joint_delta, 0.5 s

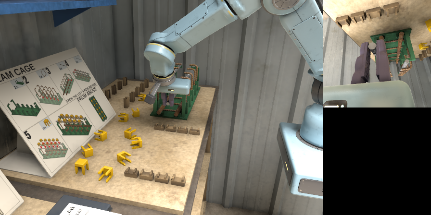R joints -44 43 -43 97 -8 62 77, 570 86 143, 0 -35 -94, 100 -1 0, 11. Torso joints 543. Base. Camera 376 880 468, 24 -89 -39, -97 -26 0

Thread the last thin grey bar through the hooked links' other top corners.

R549491495529502457466489
